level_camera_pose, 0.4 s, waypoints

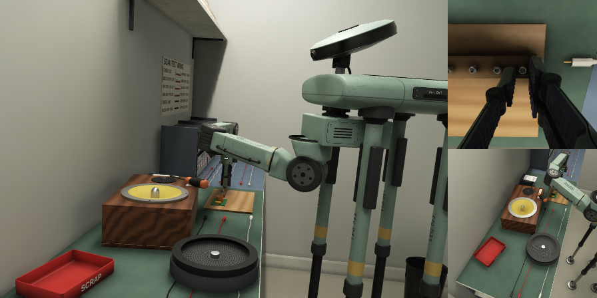R 35 415 1679, 0 100 -1, 12 1 99, 15. Base. Camera 462, 1 15 99, 100 -7 0
R509604670500600499512501599015 B500500500

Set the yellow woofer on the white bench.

R502587654499600500511501599044
